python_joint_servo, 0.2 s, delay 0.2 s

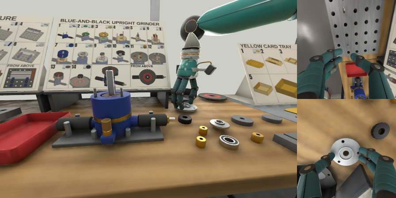R joints 108 62 -81 94 95 -82 -69, 547 -185 28, -1 0 -100, -55 83 0, 59, tips 0 -38 145, 12 38 147, -12 38 147. L joints 114 118 -74 113 -69 99 14, 373 452 195, 0 0 -100, 98 -17 0, 19, tips 0 19 145, 12 -18 146, -12 -18 147. Torso joints 394. Base. Head -6 16. Camera 190 -10 147, 96 -10 -27, -11 -99 0
right.servo_j([1.879, 1.088, -1.406, 1.634, 1.658, -1.438, -1.197])
right.gripper.move(0.059)
right.move_thumb(0.000, -0.038, 0.145)
right.move_index(0.012, 0.038, 0.147)
right.move_middle(-0.012, 0.038, 0.147)
left.servo_j([1.990, 2.057, -1.290, 1.975, -1.202, 1.720, 0.237])
left.gripper.move(0.019)
left.move_thumb(0.000, 0.019, 0.145)
left.move_index(0.012, -0.018, 0.146)
left.move_middle(-0.012, -0.018, 0.147)
torso.move(0.394)
base.move(0.000, 0.000, 0.000)
head.move(-0.107, 0.276)

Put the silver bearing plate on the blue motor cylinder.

right.servo_j([1.906, 1.099, -1.386, 1.635, 1.681, -1.477, -1.200])
right.gripper.move(0.045)
right.move_thumb(0.000, -0.008, 0.137)
right.move_index(0.012, 0.015, 0.142)
right.move_middle(-0.012, 0.015, 0.142)
left.move_thumb(0.000, 0.020, 0.145)
left.move_index(0.012, -0.019, 0.146)
